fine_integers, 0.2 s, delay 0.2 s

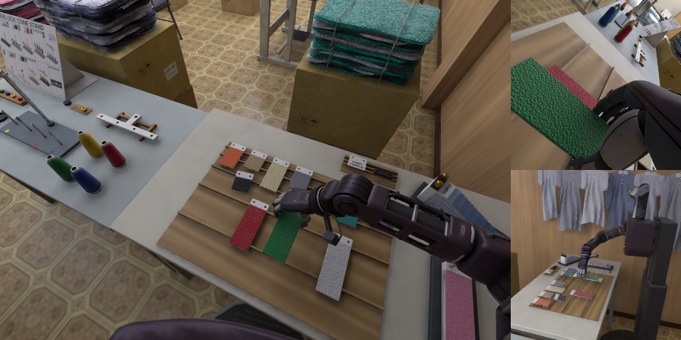R 381 -4 882, 0 0 -100, 19 98 0, 54, tips 13 5 105, 18 72 105, 3 72 105, -11 72 102, -24 68 92. Base. Head 15 54. Camera 121 17 1437, 56 15 -81, 26 -96 0
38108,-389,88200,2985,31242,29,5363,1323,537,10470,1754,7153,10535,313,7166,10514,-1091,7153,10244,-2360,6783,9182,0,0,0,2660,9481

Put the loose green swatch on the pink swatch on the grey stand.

36875,-11174,89095,2974,31296,-35,3868,1329,1826,10448,1743,6521,10514,321,6753,10478,-1070,6920,10238,-2355,6774,9183,-12,-23,-2,2659,9481
